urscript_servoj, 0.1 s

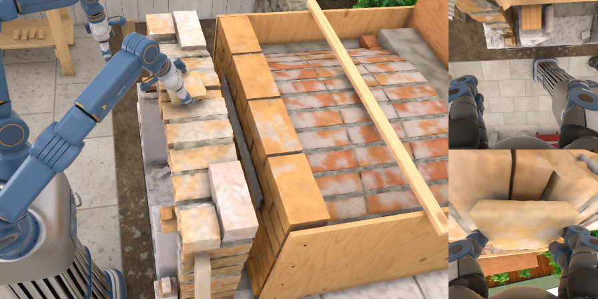R joints -26 43 29 43 -45 77 -56, 584 93 678, 52 25 -82, -18 97 18, 89, tips 0 -58 116, 15 58 118, -15 49 118. L joints 27 -3 7 90 -15 78 70, 370 410 583, 16 0 -99, 1 -100 0, 115, tips 0 72 115, 15 -70 117, -15 -70 117. Torso joints 536. Camera 442 -788 1513, 20 59 -78, 97 -21 9
servoj([-0.4529, 0.7578, 0.5111, 0.7537, -0.7778, 1.3392, -0.9802]) # right
rq_move(58) # right
set_thumb([0.000, -0.058, 0.116]) # right
set_index([0.015, 0.058, 0.118]) # right
set_middle([-0.015, 0.049, 0.118]) # right
servoj([0.4632, -0.0574, 0.1169, 1.5659, -0.2692, 1.3607, 1.2230]) # left
rq_move(0) # left
set_thumb([0.000, 0.072, 0.115]) # left
set_index([0.015, -0.070, 0.117]) # left
set_middle([-0.015, -0.070, 0.117]) # left
set_torso([0.536])

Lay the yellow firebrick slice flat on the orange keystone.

servoj([-0.4547, 0.7591, 0.5103, 0.7501, -0.7796, 1.3378, -0.9790]) # right
rq_move(91) # right
set_thumb([0.000, -0.032, 0.115]) # right
set_index([0.014, 0.036, 0.118]) # right
set_middle([-0.017, 0.025, 0.114]) # right
servoj([0.4635, -0.0546, 0.1167, 1.5634, -0.2692, 1.3609, 1.2227]) # left
set_thumb([0.000, 0.072, 0.116]) # left
set_index([0.015, -0.071, 0.117]) # left
set_middle([-0.015, -0.071, 0.117]) # left
